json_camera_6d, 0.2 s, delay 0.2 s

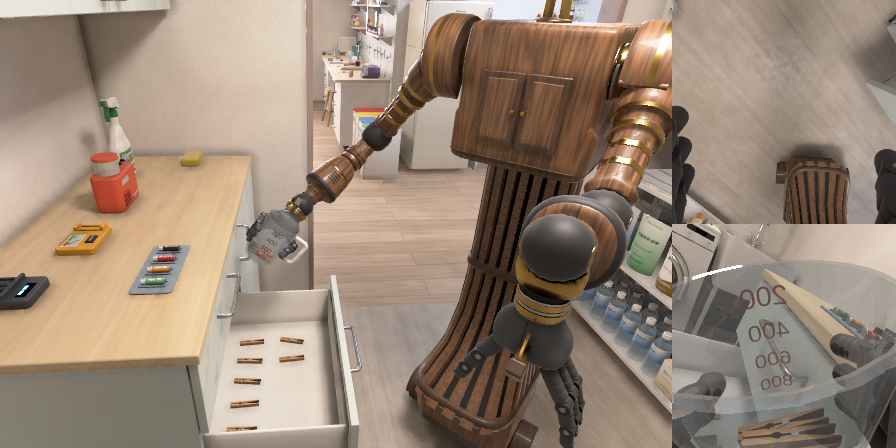R -183 49 1150, -32 46 -83, -78 -63 -5, 76, tips 0 -51 144, 23 41 147, 0 43 147, -23 45 147. L 245 234 586, -2 89 45, -77 -30 56, 126, tips 0 76 145, 23 -74 147, 0 -74 147, -23 -74 147. Camera 922, 2 -89 -46
{"right": {"position": [-0.183, 0.049, 1.150], "rotation": [0.540, -0.628, -0.560, -0.779, -0.625, -0.049], "gripper": 0.076, "thumb": [0.000, -0.051, 0.144], "index": [0.023, 0.041, 0.147], "middle": [0.000, 0.043, 0.147], "ring": [-0.023, 0.045, 0.147]}, "left": {"position": [0.245, 0.234, 0.586], "rotation": [-0.633, 0.342, -0.694, -0.774, -0.298, 0.559], "gripper": 0.126, "thumb": [0.000, 0.076, 0.145], "index": [0.023, -0.074, 0.147], "middle": [0.000, -0.074, 0.147], "ring": [-0.023, -0.074, 0.147]}}

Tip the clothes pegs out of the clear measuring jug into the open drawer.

{"right": {"position": [-0.173, 0.148, 1.143], "rotation": [0.687, -0.300, -0.662, -0.577, -0.779, -0.246], "gripper": 0.062, "thumb": [0.000, -0.033, 0.144], "index": [0.023, 0.026, 0.145], "middle": [0.000, 0.029, 0.146], "ring": [-0.023, 0.031, 0.146]}, "left": {"position": [0.245, 0.234, 0.586], "rotation": [-0.633, 0.343, -0.694, -0.774, -0.299, 0.558], "gripper": 0.126, "thumb": [0.000, 0.075, 0.145], "index": [0.023, -0.074, 0.147], "middle": [0.000, -0.074, 0.147], "ring": [-0.023, -0.074, 0.147]}}
